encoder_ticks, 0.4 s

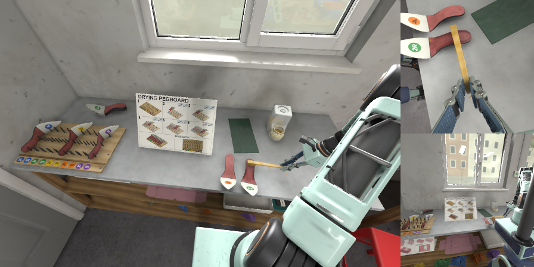R joints 38 54 -5 94 34 54 30, 440 -225 61, 6 45 -89, 99 -13 0, 13. Torso joints 409. Base. Head 6 49. Camera -1 143 762, 65 7 -75, 10 -99 0
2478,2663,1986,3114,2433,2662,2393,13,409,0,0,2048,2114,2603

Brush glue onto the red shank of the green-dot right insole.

2485,2656,1989,3135,2437,2650,2380,10,409,0,0,2048,2112,2602
